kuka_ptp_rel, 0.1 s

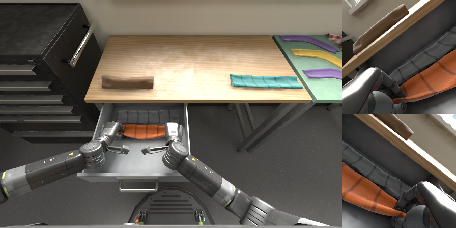R joints 12 9 -53 100 -33 -65 62, 423 11 668, 29 5 -96, 96 -1 29, 2, tips 15 38 124, 21 55 125, 4 56 125, -13 55 122, -27 56 109. L joints 25 57 -68 112 -18 -49 91, 426 239 668, 29 -5 -96, -96 0 -29, 3, tips 15 -38 124, 21 -56 126, 4 -56 126, -13 -55 122, -28 -56 109. Torso joints 247. Base. Head 0 52. Camera 105 2 1323, 55 0 -83, 0 -100 0

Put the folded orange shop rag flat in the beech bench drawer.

R: PTP_REL {A1 -0.16, A2 -0.01, A3 0.05, A4 0.53, A5 0.30, A6 -0.63, A7 -0.38}
R: GRIP(15.4)
R: SET_thumb({thumb_x 0.0, thumb_y -6.3, thumb_z 0.0})
R: SET_index({index_x 0.2, index_y 4.7, index_z 0.3})
R: SET_middle({middle_x -0.6, middle_y 5.0, middle_z -0.2})
R: SET_ring({ring_x 0.0, ring_y 6.0, ring_z 0.0})
R: SET_little({little_x 0.7, little_y 4.8, little_z 0.2})
L: PTP_REL {A1 0.12, A2 0.19, A3 -0.08, A4 0.33, A5 0.67, A6 -0.14, A7 -0.29}
L: GRIP(14.8)
L: SET_thumb({thumb_x 0.0, thumb_y 5.2, thumb_z 0.0})
L: SET_index({index_x -0.1, index_y -4.9, index_z 0.3})
L: SET_middle({middle_x 0.0, middle_y -4.8, middle_z 0.3})
L: SET_ring({ring_x 0.2, ring_y -4.9, ring_z 0.0})
L: SET_little({little_x -0.9, little_y -5.8, little_z 0.0})
